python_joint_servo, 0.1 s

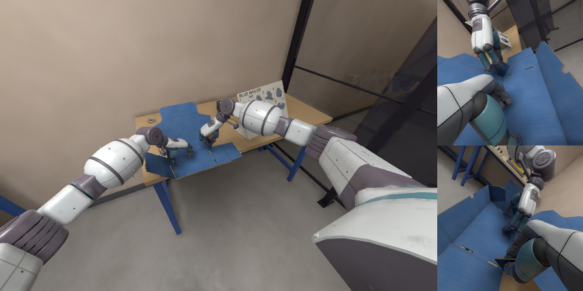R joints 67 46 -62 76 96 -62 -69, 771 -280 64, 19 -5 -98, 15 99 -2, 0, tips 21 47 152, 30 63 153, 6 67 154. L joints 67 17 -67 72 73 -57 -27, 746 -106 23, 1 0 -100, -33 94 -1, 68, tips 21 -13 153, 29 -102 155, 5 -102 155. Torso joints 557. Base. Head -25 42. Camera 114 -34 665, 68 -31 -67, -42 -91 0
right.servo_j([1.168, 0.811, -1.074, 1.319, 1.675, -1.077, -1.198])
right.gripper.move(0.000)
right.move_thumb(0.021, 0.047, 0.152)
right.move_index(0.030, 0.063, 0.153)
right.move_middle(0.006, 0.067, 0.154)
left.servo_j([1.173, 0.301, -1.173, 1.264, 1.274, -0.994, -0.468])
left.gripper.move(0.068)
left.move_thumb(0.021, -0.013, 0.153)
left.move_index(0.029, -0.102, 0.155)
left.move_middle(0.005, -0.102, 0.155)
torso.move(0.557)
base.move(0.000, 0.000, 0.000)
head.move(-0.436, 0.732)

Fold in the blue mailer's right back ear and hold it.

right.servo_j([1.120, 0.874, -1.080, 1.466, 1.549, -0.917, -1.042])
right.move_thumb(0.026, 0.078, 0.138)
right.move_index(0.029, 0.044, 0.144)
right.move_middle(0.007, 0.055, 0.149)
left.servo_j([1.163, 0.295, -1.180, 1.245, 1.264, -0.977, -0.480])
left.gripper.move(0.053)
left.move_thumb(0.022, -0.022, 0.153)
left.move_index(0.030, -0.103, 0.155)
left.move_middle(0.005, -0.101, 0.155)
torso.move(0.555)
